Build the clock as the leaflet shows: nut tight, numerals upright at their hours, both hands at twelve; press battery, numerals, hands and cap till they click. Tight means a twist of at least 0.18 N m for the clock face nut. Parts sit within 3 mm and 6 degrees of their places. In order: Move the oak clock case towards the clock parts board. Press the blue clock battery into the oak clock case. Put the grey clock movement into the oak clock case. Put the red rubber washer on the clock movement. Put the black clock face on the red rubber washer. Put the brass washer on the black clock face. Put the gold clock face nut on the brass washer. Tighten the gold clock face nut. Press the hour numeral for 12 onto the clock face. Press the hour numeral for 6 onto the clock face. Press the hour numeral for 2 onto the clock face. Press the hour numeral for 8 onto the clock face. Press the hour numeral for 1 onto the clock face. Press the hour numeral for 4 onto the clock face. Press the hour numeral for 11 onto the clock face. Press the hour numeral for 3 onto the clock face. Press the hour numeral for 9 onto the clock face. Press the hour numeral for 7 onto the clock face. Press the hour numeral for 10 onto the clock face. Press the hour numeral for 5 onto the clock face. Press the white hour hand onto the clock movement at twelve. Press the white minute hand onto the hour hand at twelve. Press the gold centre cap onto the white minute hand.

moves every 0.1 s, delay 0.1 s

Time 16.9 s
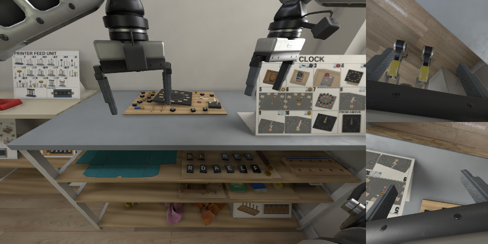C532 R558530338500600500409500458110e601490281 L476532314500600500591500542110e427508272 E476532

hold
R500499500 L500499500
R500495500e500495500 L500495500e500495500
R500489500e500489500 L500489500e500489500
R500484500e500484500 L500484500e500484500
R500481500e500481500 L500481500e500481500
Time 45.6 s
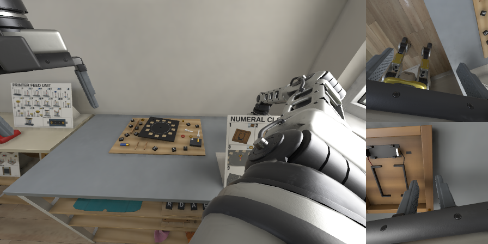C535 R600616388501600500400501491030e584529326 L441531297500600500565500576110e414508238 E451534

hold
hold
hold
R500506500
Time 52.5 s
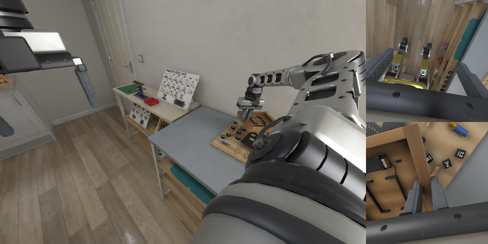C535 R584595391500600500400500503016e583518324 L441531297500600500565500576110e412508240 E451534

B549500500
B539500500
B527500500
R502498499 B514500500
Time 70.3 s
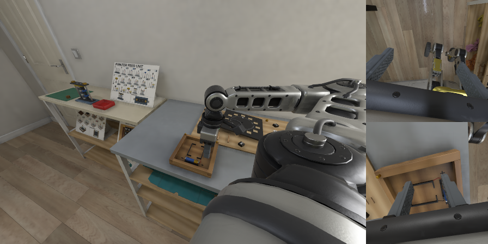C535 R527591331503600499461500408058e593532316 L393531227500600500565500576110e398505161 E451534

R568496511498502496500
R568497511498502496500
R568497511499502496500e513495455
R569497511499502496500e508497463
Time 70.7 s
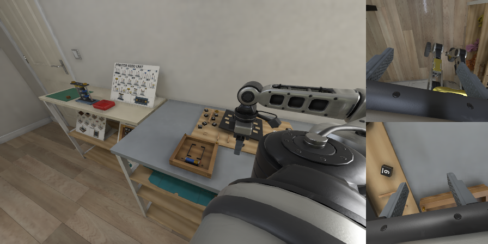C535 R557589336507600496458499409068e605528292 L393531226500600500565500576110e398505161 E451534

R569496511498502496500e504495473
R569496511498502496500e502496481
R569496512499502496500
R569497512499502495500
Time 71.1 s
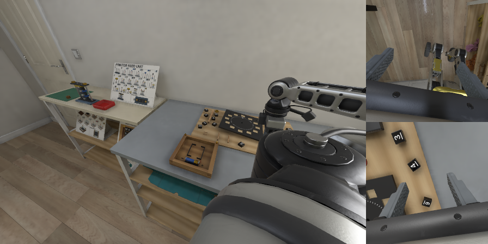C535 R584588340511599493456499410068e608527278 L393531227500600500565500576110e398505161 E451534

R569497512499502495500
R565499512499501496500
R558504511499501496500
R539516508e500509511
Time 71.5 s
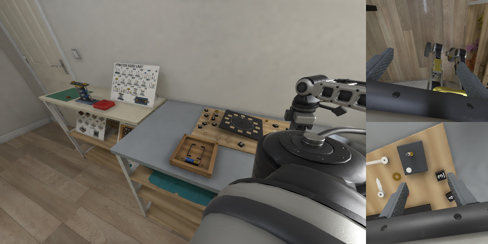C535 R616587345516598491453499412068e608525278 L393531226500600500565500576110e398505161 E451534

R519526505
R506526503
R501521502
R500512501
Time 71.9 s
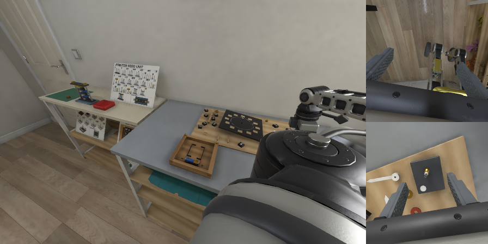C535 R624597346517598490453500412068e608529281 L393531226500600500565500576110e398505161 E451534

R500503501500500499500
hold
hold
hold
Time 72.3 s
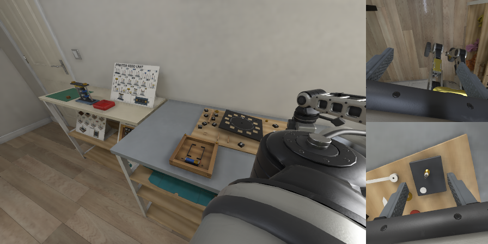C535 R624599347518598490453500412068e608530282 L393531226500600500565500576110e398505161 E451534

hold
R501504497500501500500
R502508495
R503509496
R502509497
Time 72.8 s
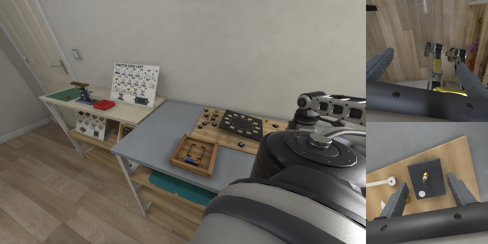C535 R625601346518598490452500412068e608530281 L393531226500600500565500576110e398505161 E451534

R501506499
hold
hold
R500500500500500500460
R500500500500500500460
